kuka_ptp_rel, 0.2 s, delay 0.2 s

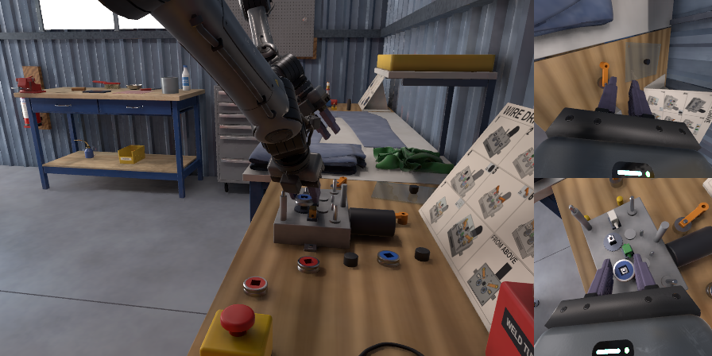R joints 19 41 -86 98 -10 -17 -154, 255 -31 82, 16 64 -75, 97 -25 0, 38. L joints -2 62 -72 118 36 -45 -57, 305 273 157, 62 0 -79, 74 -35 58, 24. Torso joints 714. Base. Camera 291 -775 359, -15 94 -31, 99 16 0

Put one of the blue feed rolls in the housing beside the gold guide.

R: PTP_REL {A1 -0.16, A2 -0.53, A3 -0.12, A4 -1.23, A5 0.29, A6 0.67, A7 -0.31}
R: GRIP(28.2)
